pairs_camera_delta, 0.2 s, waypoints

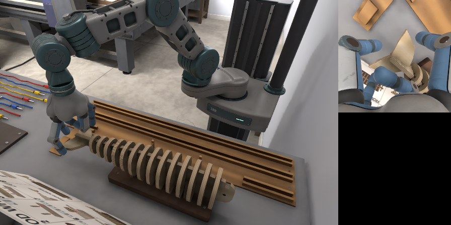R -275 67 661, -3 78 63, 92 26 -28, 3, tips 0 -45 157, 65 0 158, 0 -23 98, -64 0 158. Base. Camera 578, 3 -78 -63

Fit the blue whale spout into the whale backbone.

position x=-8 y=-26 z=+5 grip=+1 thumb thumb_x=+0 thumb_y=+0 thumb_z=+0 index index_x=+0 index_y=+0 index_z=+0 middle middle_x=+0 middle_y=+0 middle_z=+1 ring ring_x=+0 ring_y=+0 ring_z=+0 | base forward=+0 left=+0 turn_left=+0.0
